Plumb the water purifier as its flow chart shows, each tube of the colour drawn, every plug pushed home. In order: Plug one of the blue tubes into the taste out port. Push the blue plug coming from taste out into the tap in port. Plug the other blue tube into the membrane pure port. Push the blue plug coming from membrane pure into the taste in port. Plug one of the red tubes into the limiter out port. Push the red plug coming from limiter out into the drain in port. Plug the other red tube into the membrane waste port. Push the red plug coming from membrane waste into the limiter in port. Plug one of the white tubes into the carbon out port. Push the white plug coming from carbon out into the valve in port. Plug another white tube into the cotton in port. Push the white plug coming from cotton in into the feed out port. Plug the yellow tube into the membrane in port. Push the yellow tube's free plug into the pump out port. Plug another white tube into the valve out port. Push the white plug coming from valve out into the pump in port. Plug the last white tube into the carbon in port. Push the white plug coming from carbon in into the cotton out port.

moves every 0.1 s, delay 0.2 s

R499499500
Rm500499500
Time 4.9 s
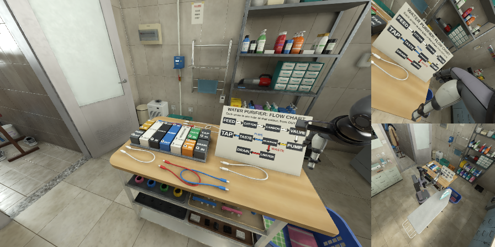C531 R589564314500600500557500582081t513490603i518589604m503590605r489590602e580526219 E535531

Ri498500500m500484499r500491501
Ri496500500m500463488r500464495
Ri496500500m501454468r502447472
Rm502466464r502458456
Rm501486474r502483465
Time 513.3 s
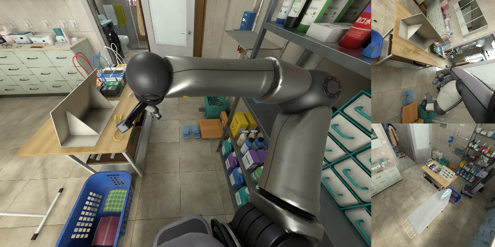C548 R475565321517597520434496575014t514521591i514558592m506537562r492534555e559534296 E482548

B543478569
B539479562
B535481556
B530484548
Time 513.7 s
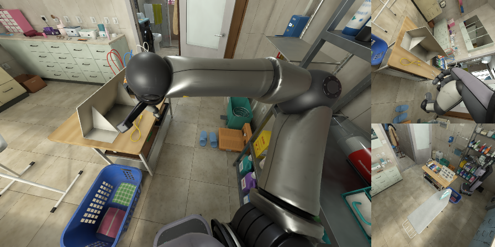C548 R475565321517597520434496575014t514521591i514558592m506537562r492534555e559534297 E482548

B524487539
B518489530
B513492522
B508495513
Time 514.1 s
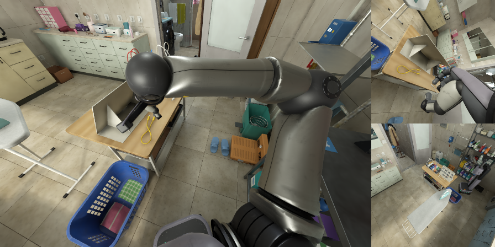C548 R475565321517597519434497575014t514521591i514558592m506537562r492534555e559533299 E482548

B504497506
B504495505
B507489511
B512481519
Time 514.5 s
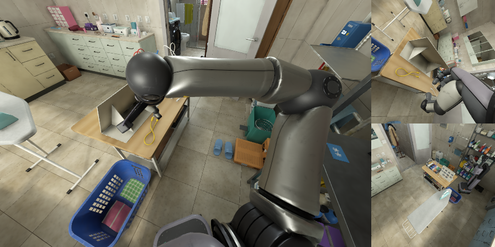C548 R475565321517597520434496575014t514521591i514558592m506537562r492534555e558534301 E482548

B518473527
B523467533
B527461539
B530456545
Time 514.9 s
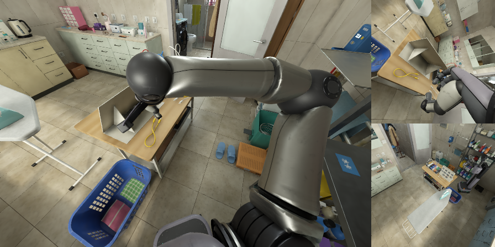C548 R475565322517597520434496575014t514521591i514558592m506537562r492534555e558534299 E482548

B534452550
B538448554
B540445557
B542442560
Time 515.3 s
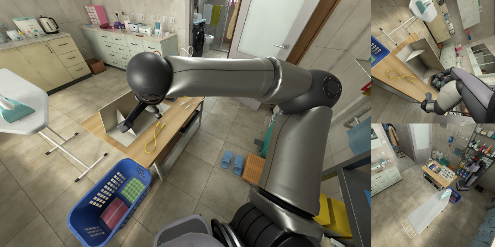C548 R475565322517597520434496575014t514521591i514558592m506537562r492534555e558534298 E482548

B543441562
B545439563
B545439564
B544440563
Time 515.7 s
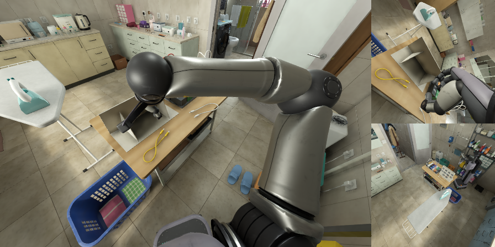C548 R475565322517597520434496575014t514521591i514558592m506537562r492534555e558534297 E482548

B543441561
B541443559
B539446556
B536450552
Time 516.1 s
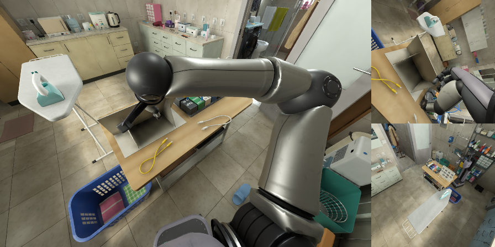C548 R475565321517597520434496575014t514521591i514558592m506537562r492534555e557534297 E482548

B533454548
B529459543
B525465537
B520471530
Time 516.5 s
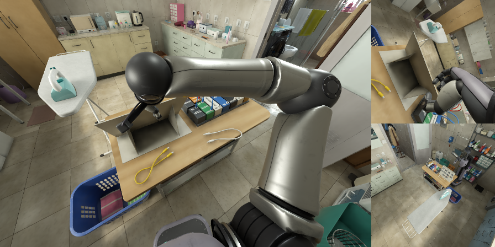C548 R475565321517597520434496575014t514521591i514558592m506537562r492534555e557533298 E482548

B516477523
B511483516
B506490510
hold
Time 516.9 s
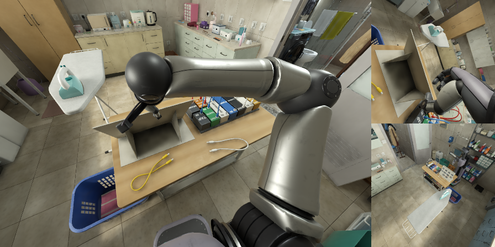C548 R475565321517597519434496575014t514521591i514558592m506537562r492534555e558533300 E482548

hold
hold
hold
hold
